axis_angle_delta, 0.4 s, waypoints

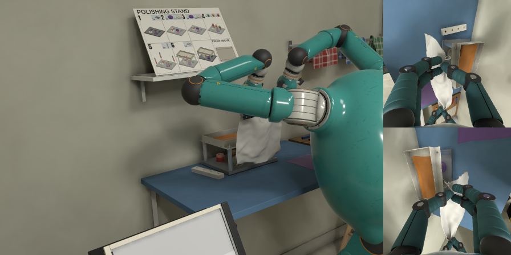R 406 -2 285, 47 0 -88, -88 -2 -47, 0, tips 0 2 143, 12 17 145, -12 15 145. L 404 176 289, 47 -1 -88, 88 -1 47, 0, tips 0 -3 143, 12 -18 145, -12 -16 145. Base. Camera -725 1092 558, 84 -50 -21, -52 -85 -7

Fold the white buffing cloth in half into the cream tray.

right position: 0.0 0.0 0.0; thumb: 0.0 0.3 -0.2; index: 0.0 -0.3 -0.1; middle: 0.0 -0.4 -0.1
left position: 0.0 0.0 0.0; thumb: 0.0 -0.4 -0.2; index: 0.0 0.3 -0.1; middle: 0.0 0.3 -0.1
